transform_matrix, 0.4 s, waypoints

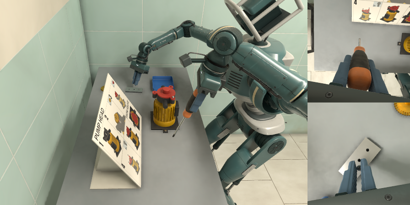R 484 -388 53, 33 26 -91, 59 -81 -1, 9. L 397 291 383, 26 -9 -96, -33 -94 0, 29. Base. Camera 644 824 808, -18 -78 -59, -98 20 3
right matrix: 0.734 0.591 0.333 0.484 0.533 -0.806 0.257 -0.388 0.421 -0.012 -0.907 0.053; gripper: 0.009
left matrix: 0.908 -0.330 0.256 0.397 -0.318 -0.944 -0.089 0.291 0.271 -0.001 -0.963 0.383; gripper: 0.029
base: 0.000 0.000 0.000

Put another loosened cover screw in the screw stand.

right matrix: 0.730 0.593 0.340 0.494 0.534 -0.805 0.257 -0.380 0.426 -0.007 -0.905 0.039; gripper: 0.000
left matrix: 0.908 -0.330 0.257 0.397 -0.318 -0.944 -0.089 0.291 0.272 -0.001 -0.962 0.383; gripper: 0.000
